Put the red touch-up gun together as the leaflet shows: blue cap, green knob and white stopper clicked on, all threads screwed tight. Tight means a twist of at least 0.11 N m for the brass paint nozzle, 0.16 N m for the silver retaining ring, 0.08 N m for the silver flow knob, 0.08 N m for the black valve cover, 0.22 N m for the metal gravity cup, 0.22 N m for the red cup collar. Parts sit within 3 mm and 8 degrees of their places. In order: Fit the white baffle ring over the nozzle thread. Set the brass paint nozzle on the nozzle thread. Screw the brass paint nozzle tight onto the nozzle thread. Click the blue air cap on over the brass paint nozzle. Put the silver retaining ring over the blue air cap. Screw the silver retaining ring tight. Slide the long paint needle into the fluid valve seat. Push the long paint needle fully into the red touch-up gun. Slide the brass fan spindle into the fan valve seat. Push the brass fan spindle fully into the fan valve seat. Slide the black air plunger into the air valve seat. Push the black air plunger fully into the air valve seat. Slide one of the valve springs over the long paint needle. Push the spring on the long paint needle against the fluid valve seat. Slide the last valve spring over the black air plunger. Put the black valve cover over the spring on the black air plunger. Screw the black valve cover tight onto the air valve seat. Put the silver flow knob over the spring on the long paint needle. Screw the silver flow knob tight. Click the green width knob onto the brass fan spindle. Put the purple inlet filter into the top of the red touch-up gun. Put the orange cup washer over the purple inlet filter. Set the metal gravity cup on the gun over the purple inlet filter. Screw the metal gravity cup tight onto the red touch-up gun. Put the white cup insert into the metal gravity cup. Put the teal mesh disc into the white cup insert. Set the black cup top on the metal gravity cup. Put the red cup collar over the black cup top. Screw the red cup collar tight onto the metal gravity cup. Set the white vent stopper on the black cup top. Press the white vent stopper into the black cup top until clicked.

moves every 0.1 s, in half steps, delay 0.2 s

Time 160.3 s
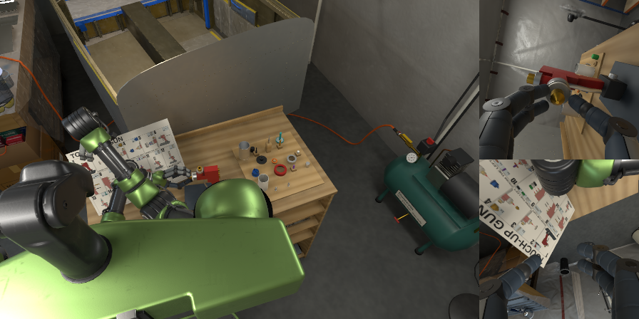C552 R368702421465594502500502400045t500468646i512531646m488531647e440703359 L446751425599501514502599484024t500521645i512480647m488480646e391723334

L501498497460500494500
L503498497421498489500
L503496497391498485500
L502496495388500484500
L500496496418502488500
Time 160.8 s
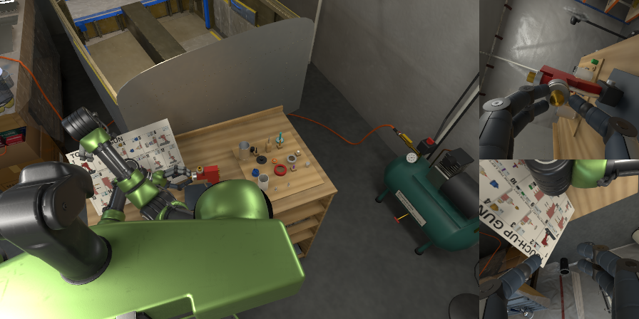C552 R368701421465594502500502400045t500468646i512531646m488531647e440703359 L446751425599500514505591460024t500521645i512480647m488480646e391718340

L500496496456502494500
hold
hold
hold
hold
